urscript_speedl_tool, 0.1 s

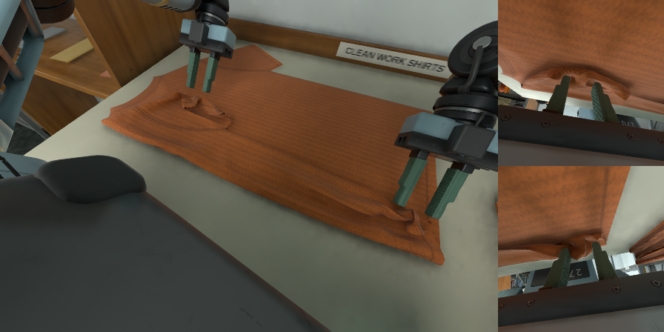R 253 273 127, -31 69 -66, 90 0 -43, 34. L -117 267 425, -27 77 -57, 90 0 -43, 34. Base. Head 34 54. Camera 1131, 0 81 58, 100 0 0

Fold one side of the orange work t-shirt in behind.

speedl(in_tool([0.018, 0.004, -0.099, 0.05, 0.47, -0.05]), a=5) # right
rq_move(165) # right
speedl(in_tool([0.028, 0.005, -0.086, 0.05, 0.44, -0.04]), a=5) # left
rq_move(165) # left
set_base([0.000, 0.000, 0.00])
set_head([0.00, 0.00])
